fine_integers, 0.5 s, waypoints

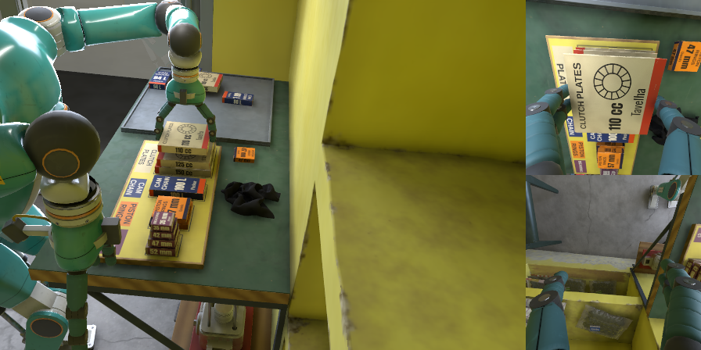R 340 -522 164, 0 -1 -100, 0 100 -1, 126, tips 0 -75 146, 12 74 147, -12 74 147. L 445 35 92, 0 0 -100, 99 -12 0, 112, tips 0 64 147, 12 -64 147, -12 -64 148. Base. Camera 480 -931 654, 14 81 -57, 99 -11 9
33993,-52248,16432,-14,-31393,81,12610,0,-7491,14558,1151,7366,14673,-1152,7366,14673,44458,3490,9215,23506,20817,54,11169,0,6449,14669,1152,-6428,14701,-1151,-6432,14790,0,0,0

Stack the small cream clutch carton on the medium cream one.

33981,-52254,16434,-17,-31393,82,12610,0,-7487,14560,1152,7360,14675,-1152,7360,14675,44470,3516,7371,23415,20919,54,9674,0,4717,14892,1152,-4922,14912,-1152,-5146,14997,9,15,0
